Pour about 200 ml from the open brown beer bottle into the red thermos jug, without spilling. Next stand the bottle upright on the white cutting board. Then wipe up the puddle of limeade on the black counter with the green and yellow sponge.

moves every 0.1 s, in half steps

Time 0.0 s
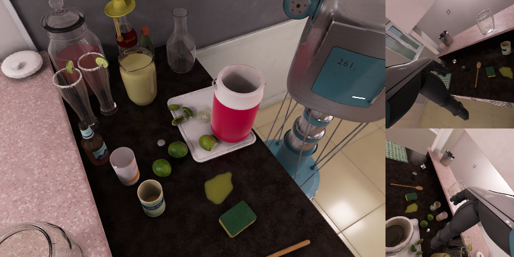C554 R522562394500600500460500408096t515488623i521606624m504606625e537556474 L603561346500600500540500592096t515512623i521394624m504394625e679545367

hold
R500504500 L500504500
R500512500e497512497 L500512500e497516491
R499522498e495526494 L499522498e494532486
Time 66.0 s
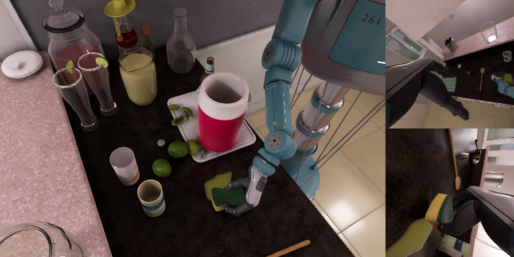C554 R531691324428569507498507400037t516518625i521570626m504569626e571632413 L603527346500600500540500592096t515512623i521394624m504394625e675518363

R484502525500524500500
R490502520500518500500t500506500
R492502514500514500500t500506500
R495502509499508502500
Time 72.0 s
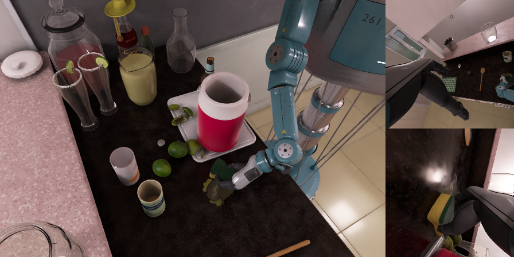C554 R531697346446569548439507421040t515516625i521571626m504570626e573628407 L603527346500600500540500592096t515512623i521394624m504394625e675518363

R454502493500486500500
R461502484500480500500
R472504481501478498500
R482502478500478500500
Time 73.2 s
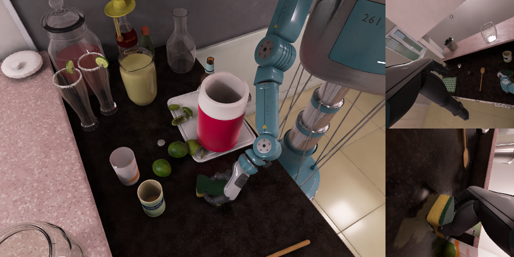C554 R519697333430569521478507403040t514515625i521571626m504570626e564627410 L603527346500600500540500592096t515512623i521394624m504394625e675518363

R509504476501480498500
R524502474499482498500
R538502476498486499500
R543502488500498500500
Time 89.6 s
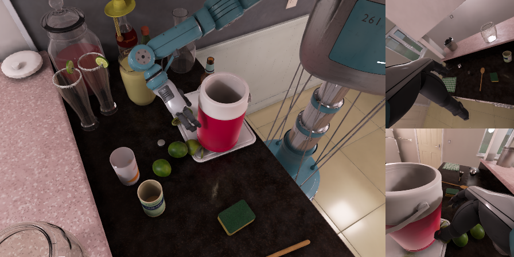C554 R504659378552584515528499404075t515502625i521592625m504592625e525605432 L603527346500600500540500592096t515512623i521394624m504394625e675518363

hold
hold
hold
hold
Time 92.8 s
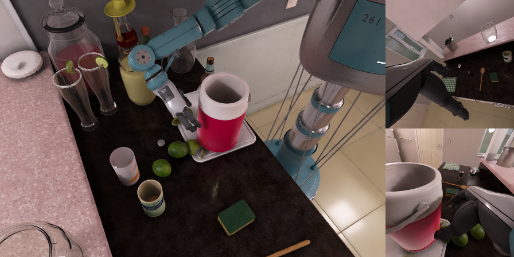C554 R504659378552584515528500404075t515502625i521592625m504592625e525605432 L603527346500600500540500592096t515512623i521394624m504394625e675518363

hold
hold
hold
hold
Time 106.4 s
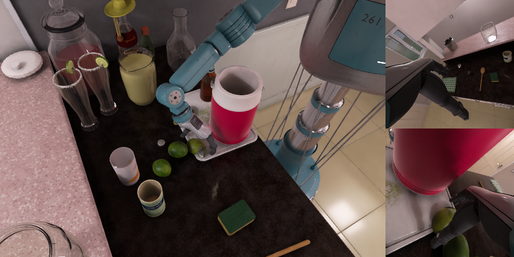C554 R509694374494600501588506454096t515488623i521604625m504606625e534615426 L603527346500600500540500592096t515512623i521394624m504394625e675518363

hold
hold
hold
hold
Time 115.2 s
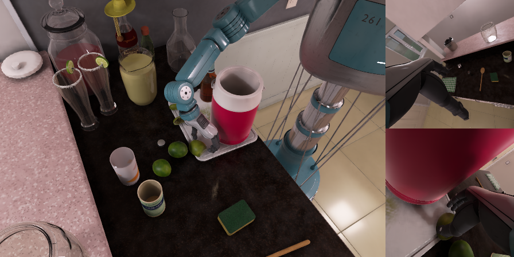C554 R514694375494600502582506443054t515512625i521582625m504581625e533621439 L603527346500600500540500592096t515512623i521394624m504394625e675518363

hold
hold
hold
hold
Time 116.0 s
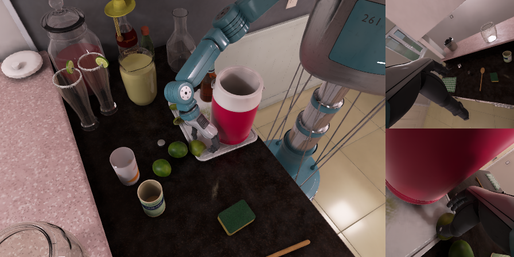C554 R514694375494600502582506443054t515512625i521582625m504581625e533621439 L603527346500600500540500592096t515512623i521394624m504394625e675518363

hold
hold
hold
hold
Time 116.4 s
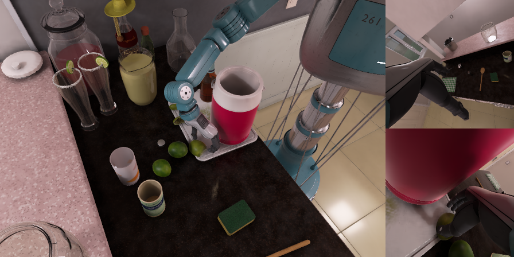C554 R514694375494600502582506443054t515512625i521582625m504581625e533621439 L603527346500600500540500592096t515512623i521394624m504394625e675518363

hold
hold
hold
hold
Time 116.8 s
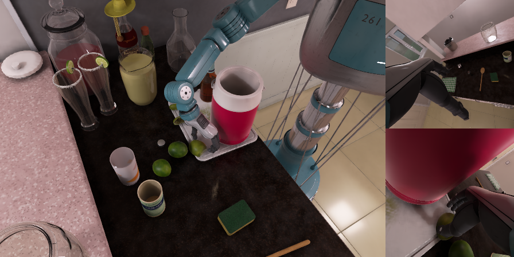C554 R514694375494600502582506443054t515512625i521582625m504581625e533621439 L603527346500600500540500592096t515512623i521394624m504394625e675518363

hold
hold
hold
hold
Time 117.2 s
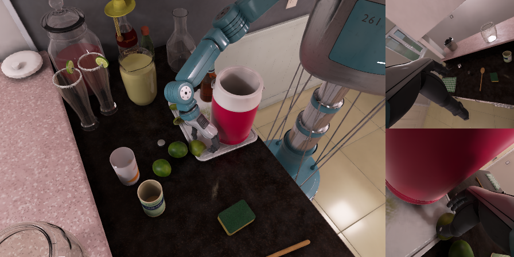C554 R514694375494600502582506443054t515512625i521582625m504581625e533621439 L603527346500600500540500592096t515512623i521394624m504394625e675518363

hold
hold
hold
hold
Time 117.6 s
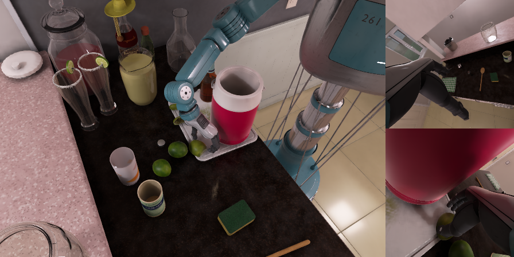C554 R514694375494600502582506443054t515512625i521582625m504581625e533621439 L603527346500600500540500592096t515512623i521394624m504394625e675518363

hold
hold
hold
hold
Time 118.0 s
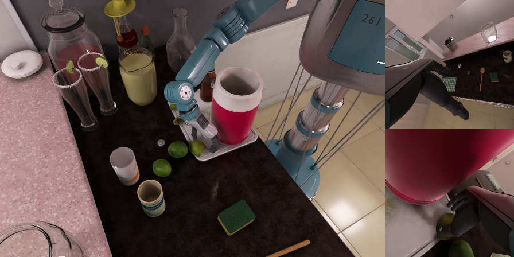C554 R514694375494600502582506443054t515512625i521582625m504581625e533621439 L603527346500600500540500592096t515512623i521394624m504394625e675518363

hold
hold
hold
hold
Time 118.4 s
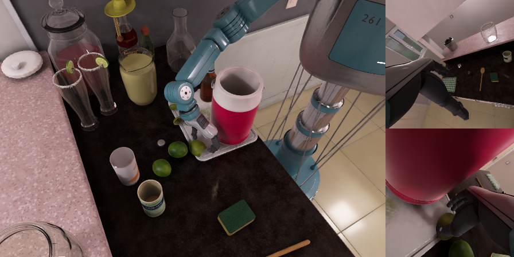C554 R514694375494600502582506443054t515512625i521582625m504581625e533621439 L603527346500600500540500592096t515512623i521394624m504394625e675518363

hold
hold
hold
hold
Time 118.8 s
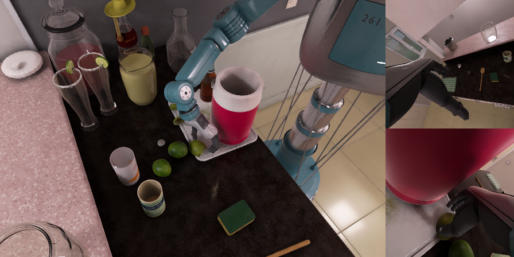C554 R514694375494600502582506443054t515512625i521582625m504581625e533621439 L603527346500600500540500592096t515512623i521394624m504394625e675518363

hold
hold
hold
hold
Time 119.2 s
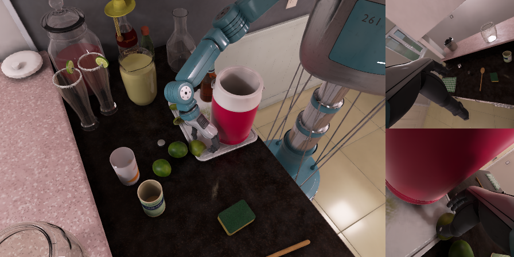C554 R514694375494600502582506443054t515512625i521582625m504581625e533621439 L603527346500600500540500592096t515512623i521394624m504394625e675518363

hold
hold
hold
hold
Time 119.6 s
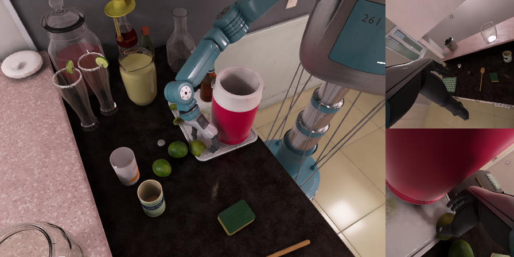C554 R514694375494600502582506443054t515512625i521582625m504581625e533621439 L603527346500600500540500592096t515512623i521394624m504394625e675518363

hold
hold
Rt500496500i500503500m500503500
Rt500491500i500509500m500509500
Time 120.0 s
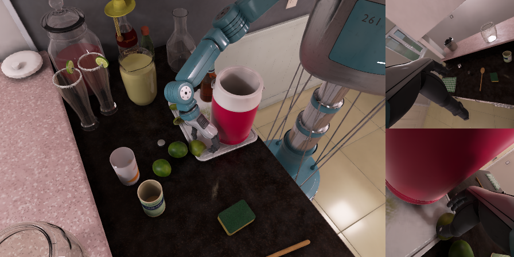C554 R514694375494600502582506443058t515511625i521583625m504583625e533621439 L603527346500600500540500592096t515512623i521394624m504394625e675518363

R498500499t500486500i500514500m500514500
Rt500486500i500513500m500513500
hold
Rm500504500
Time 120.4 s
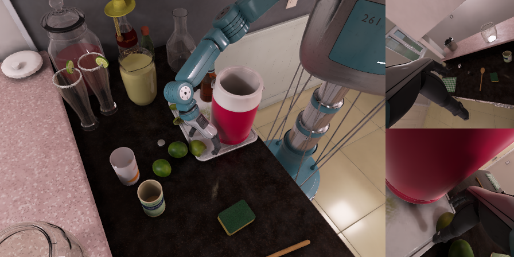C554 R514694375494600502582506443088t515495625i521598625m504597625e533621438 L603527346500600500540500592096t515512623i521394624m504394625e675518363

hold
R498500499
R496500501
R494500500
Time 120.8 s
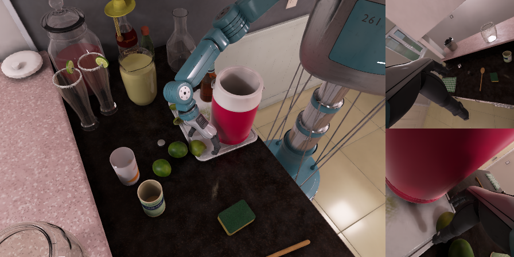C554 R513694375494600502582506443089t515495625i521598625m504598626e533621438 L603527346500600500540500592096t515512623i521394624m504394625e675518363

R494500500
R492500500
R492500500
R492500500
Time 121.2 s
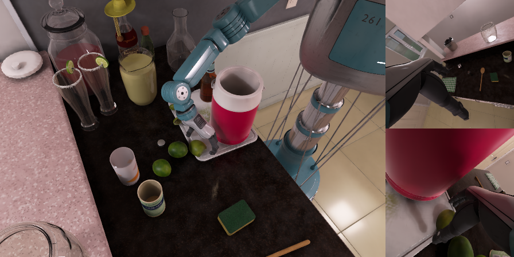C554 R512694375494600502582506443089t515495625i521598625m504598626e533620437 L603527346500600500540500592096t515512623i521394624m504394625e675518363

R494500500
R492502498496502501500
R492506493492502500500
R492508491490502499500
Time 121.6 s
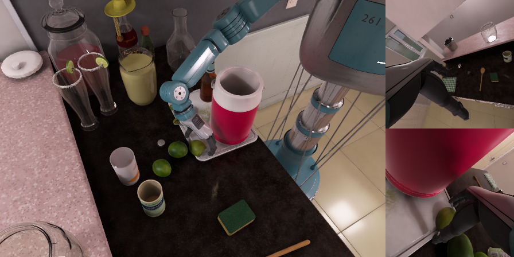C554 R510695374494600498582504443089t515495625i521598625m504598626e533620435 L603527346500600500540500592096t515512623i521394624m504394625e675518363

R493508488489500501500
R493508489489500501500
R495508490492502500500
R497504495496502501500
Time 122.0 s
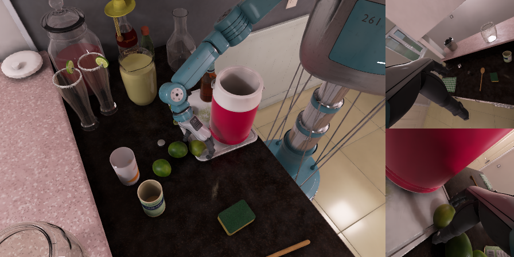C554 R509697372494599492581500442089t515495625i521598625m504598626e534620433 L603527346500600500540500592096t515512623i521394624m504394625e675518363

hold
hold
Rt500502500i500497500m500497500
Rt500508500i500491500m500492500
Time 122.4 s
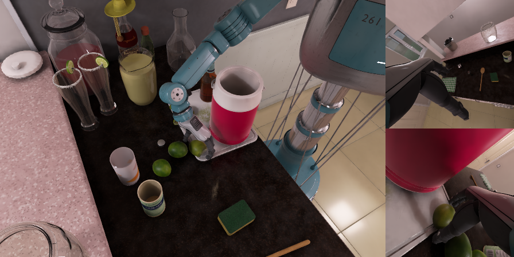C554 R509696372493599492581501442087t515495625i521597626m504598625e534620433 L603527346500600500540500592096t515512623i521394624m504394625e675518363

Rt500510500i500489500m500488500
Rt500510500i500489500m500488500
Rt500509500i500490500m500490500
Rt500509500i500496500m500495500
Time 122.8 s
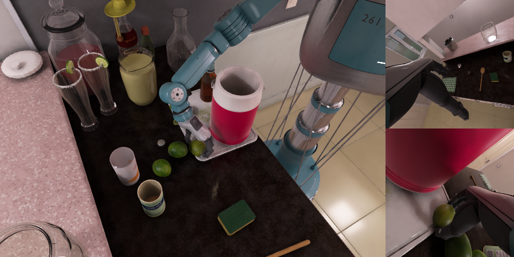C554 R509696372493599492581500442060t515508625i521583626m504583626e534620433 L603527346500600500540500592096t515512623i521394624m504394625e675518363

Rt500498500i500500499m500499500
Rt500500499i500498500m500499500
Rt500504500i500494500m500498500
Rt500510499i500492500m500496499
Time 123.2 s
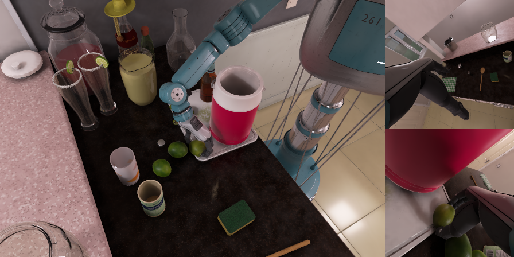C554 R509696372493599492581501442058t515509625i521582625m504581626e534620433 L603527346500600500540500592096t515512623i521394624m504394625e675518363

Rm500496499
Rt501510499i499492499m500495499
Rt501510499i499492499m500494499
hold
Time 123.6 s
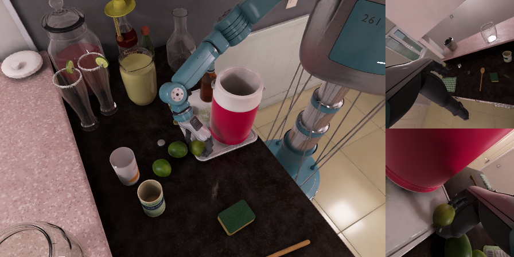C554 R509696372493599492581501442054t515511624i521579625m504579625e534620433 L603527346500600500540500592096t515512623i521394624m504394625e675518363

Rt500503500i500501500m500501500
Rt500504500m500502500
hold
Rt500505500
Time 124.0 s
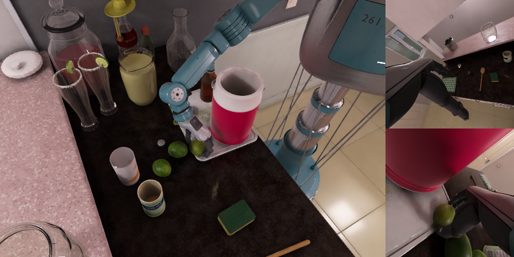C554 R509696372493599492581501442056t515511624i521582625m504581625e534620433 L603527346500600500540500592096t515512623i521394624m504394625e675518363

Rm501500500
Rt500505500i501498500
R500502500t500506500m501499500
Ri500497500
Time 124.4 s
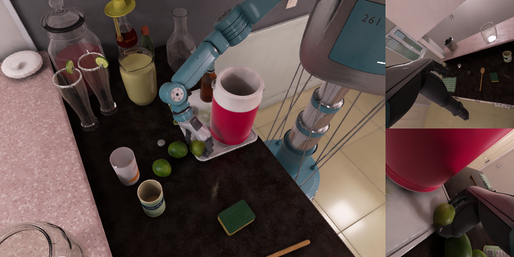C554 R509696372493599492581501441056t515512624i522582625m505582625e534620433 L603527346500600500540500592096t515512623i521394624m504394625e675518363

Rm500498500
Ri500496500
Rt501506500m499497500
Ri500495500
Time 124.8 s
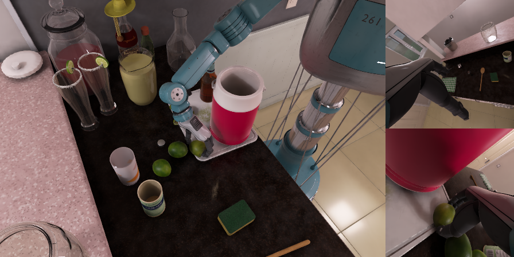C554 R509696372493599492581501442055t515512624i522582625m504582625e534620433 L603527346500600500540500592096t515512623i521394624m504394625e675518363

Rm499497500
Rt501507500m500497500
Ri499495500m500497500
Rm500496500
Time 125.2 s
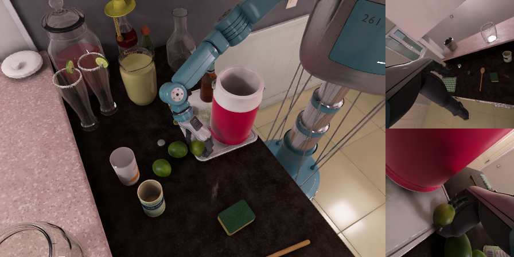C554 R509696372493599492581501442055t515512625i521581625m504581626e534620433 L603527346500600500540500592096t515512623i521394624m504394625e675518363

Rt501508500
Ri500494500
hold
Rm501497499
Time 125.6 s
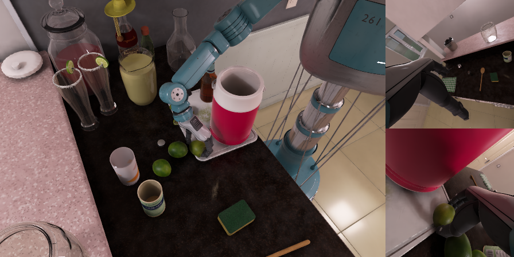C554 R509696372493599492581501442054t515512625i521581626m504581626e534620433 L603527346500600500540500592096t515512623i521394624m504394625e675518363

Rt501509499
hold
hold
Rt501509499
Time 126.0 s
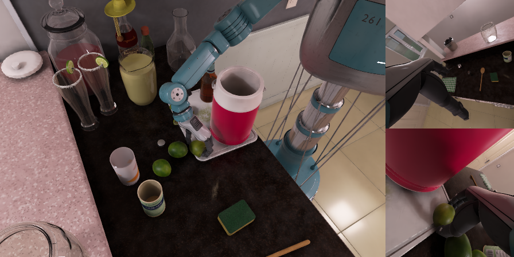C554 R509696372493599492581501442054t515512625i521581626m504581626e534620433 L603527346500600500540500592096t515512623i521394624m504394625e675518363

hold
Rt500510499i499494499m500496499
hold
Ri500493499
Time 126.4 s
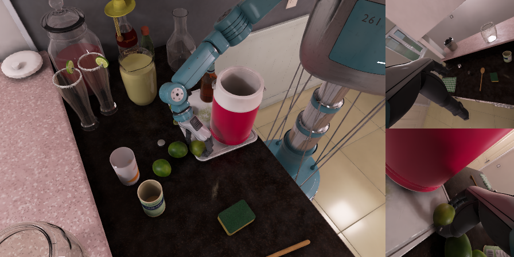C554 R509696372493599492581501442054t515512624i521581625m504580625e534620433 L603527346500600500540500592096t515512623i521394624m504394625e675518363

hold
hold
Rt501511499
hold
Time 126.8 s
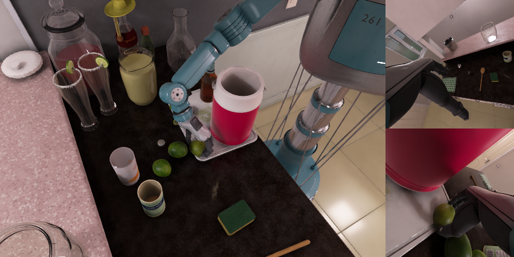C554 R509696372493599492581501442053t515512624i521580625m504580625e534620433 L603527346500600500540500592096t515512623i521394624m504394625e675518363

hold
hold
hold
R506502502t501512499
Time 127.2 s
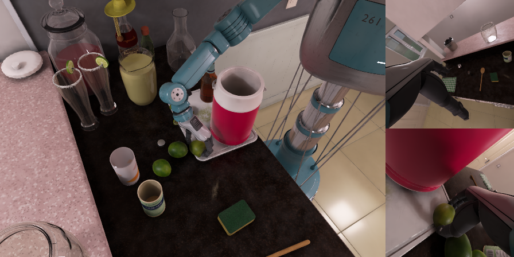C554 R509696372493599492581501442053t515512624i521580625m504580625e534620433 L603527346500600500540500592096t515512623i521394624m504394625e675518363

R512500502m499497499
R516500503
R518500503
R520500504
